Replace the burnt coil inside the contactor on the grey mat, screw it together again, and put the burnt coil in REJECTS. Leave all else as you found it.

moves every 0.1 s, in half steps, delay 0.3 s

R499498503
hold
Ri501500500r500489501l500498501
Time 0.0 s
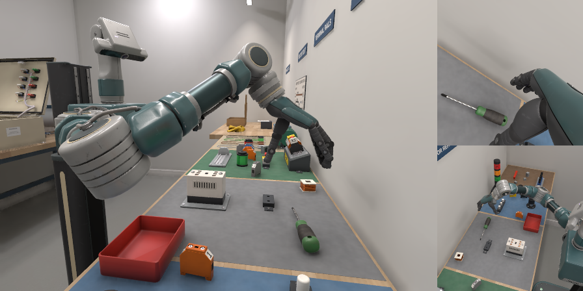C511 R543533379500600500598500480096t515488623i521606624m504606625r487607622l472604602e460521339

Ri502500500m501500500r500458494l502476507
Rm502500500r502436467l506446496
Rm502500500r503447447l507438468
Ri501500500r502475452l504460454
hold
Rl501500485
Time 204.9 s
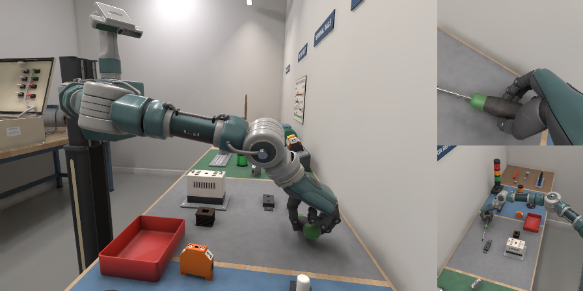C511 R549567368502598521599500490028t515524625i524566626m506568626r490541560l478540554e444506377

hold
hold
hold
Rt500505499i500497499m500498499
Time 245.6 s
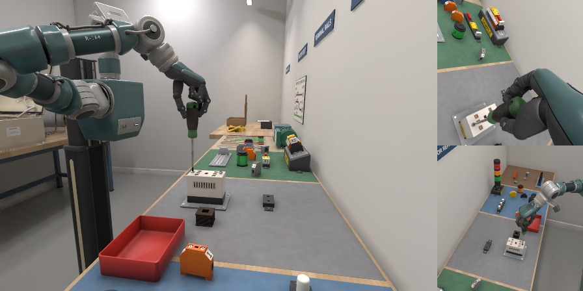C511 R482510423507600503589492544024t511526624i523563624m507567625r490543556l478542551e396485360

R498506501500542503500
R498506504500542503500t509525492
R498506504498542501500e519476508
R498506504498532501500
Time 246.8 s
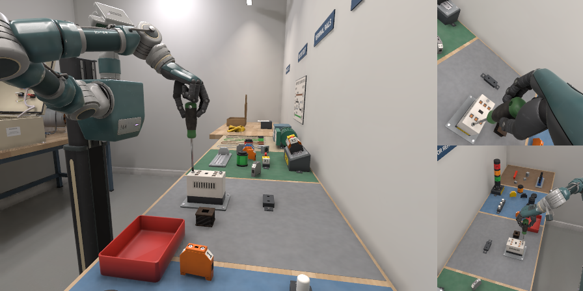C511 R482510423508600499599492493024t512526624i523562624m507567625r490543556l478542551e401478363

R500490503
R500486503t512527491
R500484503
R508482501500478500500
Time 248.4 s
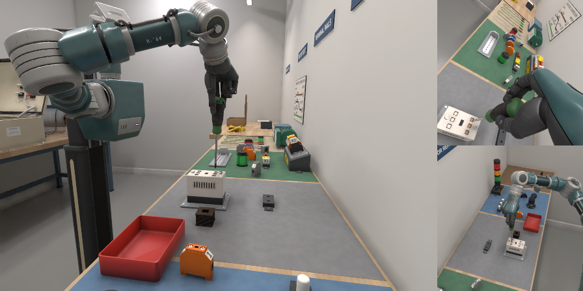C511 R501507420502600508521492597023t519526625i523564624m506565625r490543556l478542551e423485366

hold
hold
hold
hold
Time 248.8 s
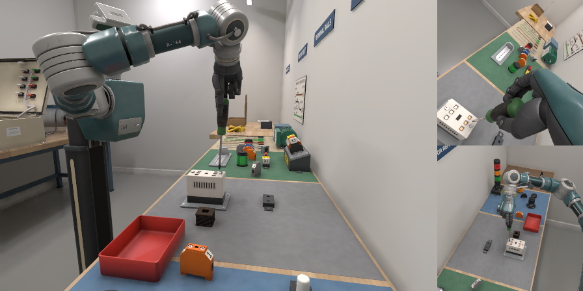C511 R503507419502600508503492600023t518526625i523564624m506566625r490543556l478542551e431486370

R498500504496500498500
R497500502492500496500
R497504502
R500508503498500497500t498525492m499487495
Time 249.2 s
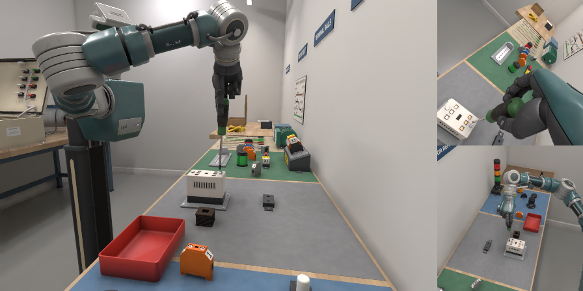C511 R503508419502600508504492600024t516526625i523564624m507566625r490543556l478542551e431486370

R500510503
R500506503
R498504504
hold
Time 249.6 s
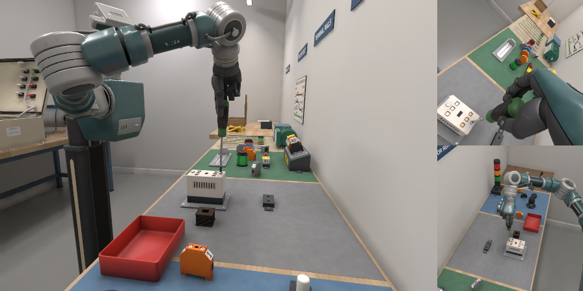C511 R503509419504600504504496600024t515526625i523563624m506566625r490543556l478542551e431485370

R500504503498500501500
hold
hold
R498504501500508500500t502524492m500486494
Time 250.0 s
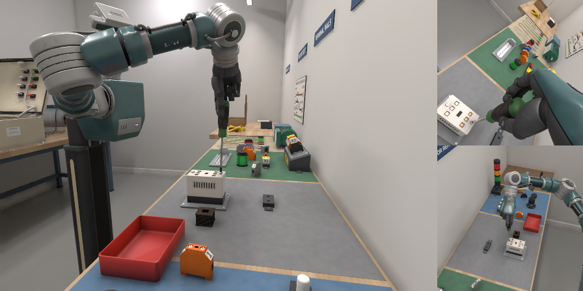C511 R503509419504600504503495600024t514526625i523563624m506567625r490543556l478542551e430486370

R497506502500546500500
R496506501498588501500e425494467
R494506502498608501500
R497506502499610498500e425470481
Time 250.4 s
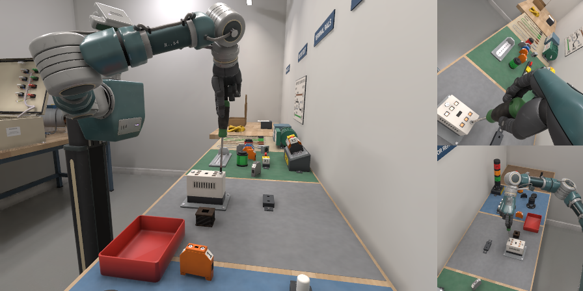C511 R503509419504600504508496600024t514526625i523563624m506567625r490543556l478542551e430486370

R499506506499606498500
R499504506500602500500
R501504504500600500500e486462508
R500504503499600498500
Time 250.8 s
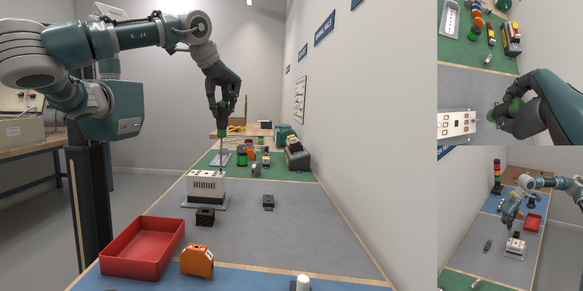C511 R503509419505600500573496568024t514526625i523563624m507566625r490543556l478542551e416482365

R500504503497600500500e523446527
R501504504498608501500
R501504504498614501500e564432557
R501504504497618500500e573428573
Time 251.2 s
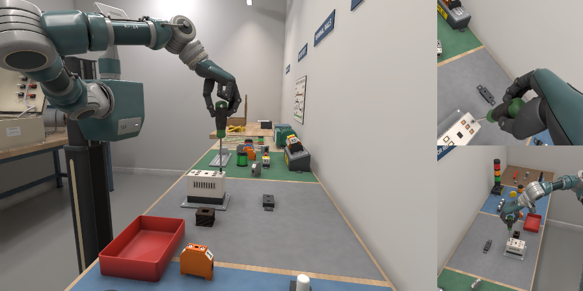C511 R503509419504600497600496505024t514526625i523563624m507566625r490543556l478542551e412474366

R498504501497620500500e577432585
R498504501497620500500
R498504501498620501500e573452596
R498504501497620502500e561446607
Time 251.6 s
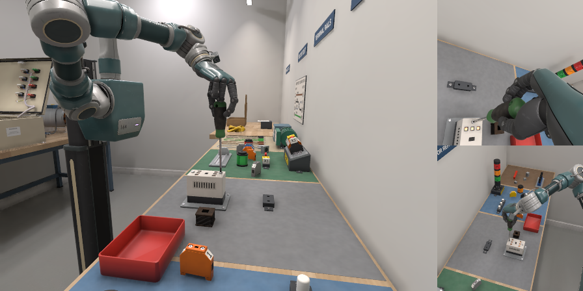C511 R503509419501600495573496432024t514526625i523563624m507566625r490543556l478542551e424460377

R498500501497612502500e551464594
R500492503498574501500
R498482501500522500500t503525492i499491498
R496482501500460500500
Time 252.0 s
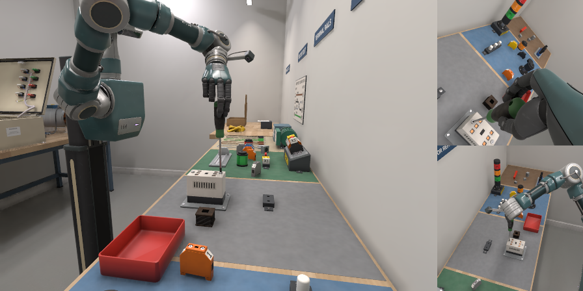C511 R503509419496600496499496400024t514526624i523563624m507566625r490543556l478542551e438449396

R495488504500412500500e448492452
R496496505500386500500e432504431
R496498505500382500500
R498500504500382500500
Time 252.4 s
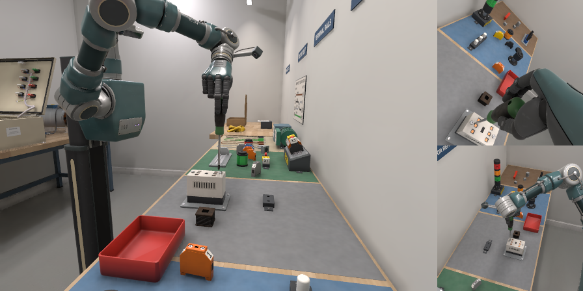C511 R503507419496600496497496400024t515526625i524563625m507566625r490543556l478542551e440447401

R500498503502382499500
R497498502502382499500
R497498502502384499500e432576424
R497500502502390499500
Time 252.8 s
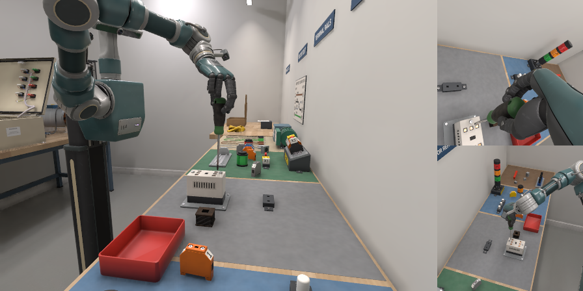C511 R503507419500600494572496431024t515526625i524563625m507566625r490543556l478542551e426451386

R500500503503398500500
R500500503503402500500
R501498502502402499500e511574474
R500498500500398500500e535588481
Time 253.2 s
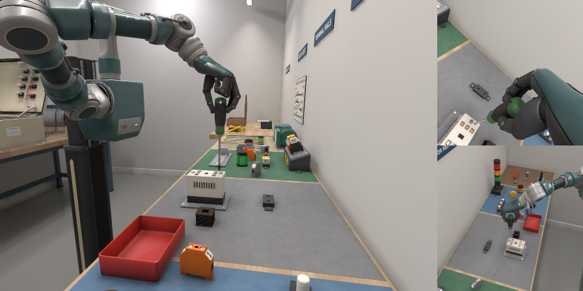C511 R503507419504600496600496504024t515526625i524563625m507566625r490543556l478542551e412465370

R499500498501392502500e556580495
R498500501501386502500
R500498503503382500500
R499498506502394499500
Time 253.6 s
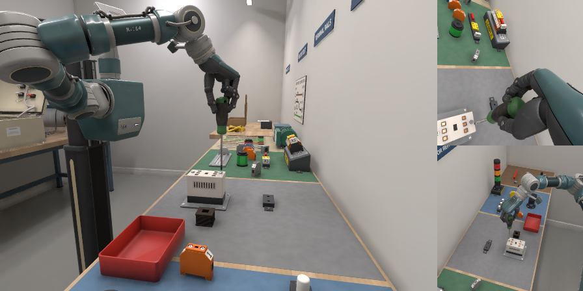C511 R503507419505600499573497568024t515526625i524563625m507566625r490543556l478542551e414480365

R498500504502436499500
R498498504500476500500
hold
hold
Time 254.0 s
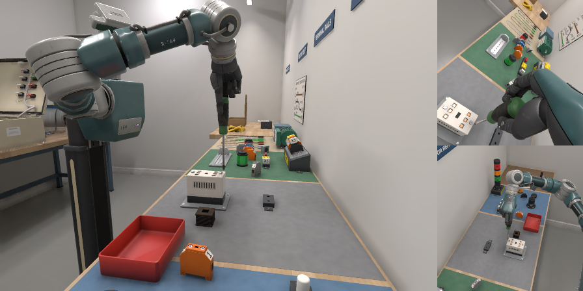C511 R503507419504600505507495600024t515526625i524563625m507566625r490543556l478542551e430488369

R500500503498502507500
R501502502498502511500
R501504502e509494506
R498506501
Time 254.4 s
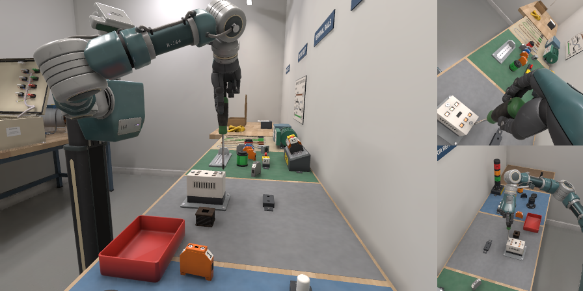C511 R503507419504600505503495600024t515526625i524563625m507566625r490543556l478542551e432488370

R497508502
R497514502500508500500
R498512504500546500500
R497510502498588501500e425496464
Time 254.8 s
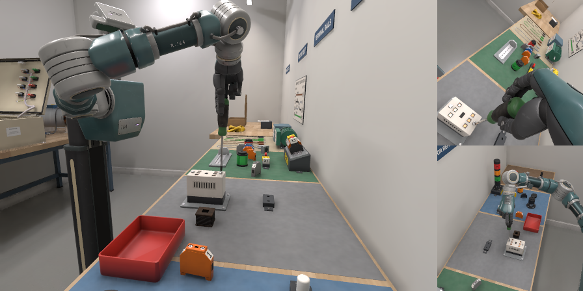C511 R503508419499600504504496600024t515526625i524563625m507566625r490543556l478542551e433487371

R496510501498612501500e409488463
R498506501499614498500e419482473
R500504503499610498500
R499504506500606500500
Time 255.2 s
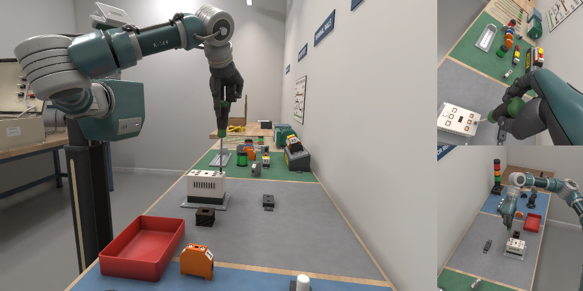C511 R503509419500600504543496590024t515526624i524563625m507566625r490543556l478542551e426487367

R498504504500606500500
R498504504497604500500e504460512
R498504504497606500500
R499504506498612501500e548442536
